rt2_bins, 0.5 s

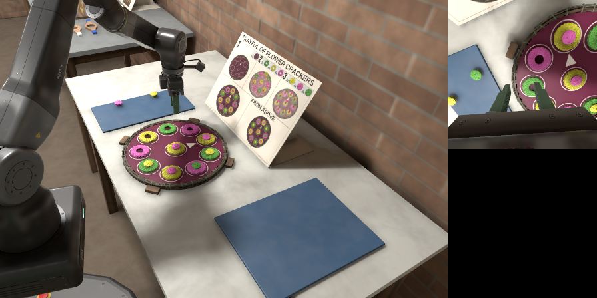R 467 408 88, 0 0 -100, -1 -100 0, 44. Base. Camera 331 -606 739, 23 74 -63, 96 -26 4

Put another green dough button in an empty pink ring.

0 141 207 111 128 128 128 152 128 128 128
